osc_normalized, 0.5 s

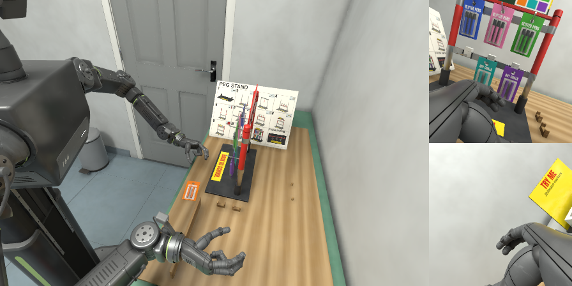R 513 -248 230, 95 31 7, 31 -95 0, 54, tips 12 6 105, 20 73 105, 5 72 105, -8 34 55, -18 32 50. L 458 192 100, 22 -86 -45, -97 -17 -16, 53, tips 13 -6 105, 20 -72 106, 6 -72 106, -8 -34 56, -18 -33 49. Base. Camera 424 -491 706, 12 79 -60, 99 -12 4

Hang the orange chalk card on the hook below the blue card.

[0.000, 0.000, 0.000, 0.000, 0.000, 0.000, -0.34, 0.000, 0.000, 0.000, 0.000, 0.000, 0.000, 0.000, 0.000, 0.000, 0.000, 0.000, 0.000, 0.000, 0.000, 0.000, -0.067, -0.168, -0.042, 0.478, -0.043, -0.289, -0.33, 0.000, 0.000, 0.000, 0.000, 0.000, 0.000, 0.000, 0.000, 0.000, 0.000, 0.000, 0.000, 0.000, 0.000, 0.000, 0.000, 0.000, 0.000]
